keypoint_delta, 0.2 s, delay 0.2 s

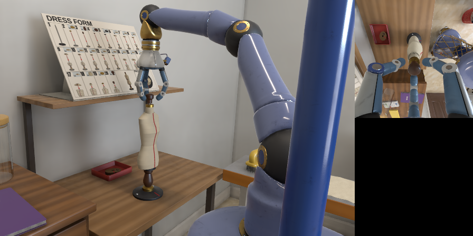R -88 137 965, 0 100 0, 42 0 -91, 43, tips 0 -29 147, 25 15 147, -26 15 146. Base. Camera 492, 1 21 98, 100 -4 0

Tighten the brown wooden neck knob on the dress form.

R500500500512499479489499519t500513497i485492495m514492496 B500500500
